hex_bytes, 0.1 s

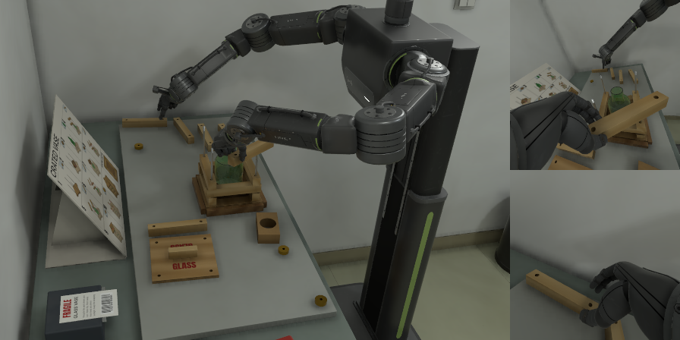R -276 875 1748, -37 93 6, -14 -12 98, 36, tips 13 15 105, 19 63 106, 6 64 106, -8 34 55, -18 33 50. L -9 708 1200, 26 92 29, 75 0 -66, 17, tips 13 -24 104, 20 -53 105, 5 -53 105, -8 -35 47, -18 -35 43. Base. Camera 1788, 3 53 85, 100 -5 0

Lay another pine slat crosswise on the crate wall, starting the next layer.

8008008008008008008D8800800800800800800800800800800800800800800800800800800800800800F86800800800800800800800800800800800800800800800800800800
